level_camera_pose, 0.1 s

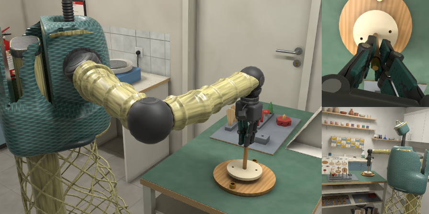R 296 628 1183, 1 100 0, -68 0 73, 10. Base. Camera 1667, -1 39 92, 100 2 0
R574657546501600500432500573010 B500500500

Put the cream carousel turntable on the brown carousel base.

R574657546501600500432500573036
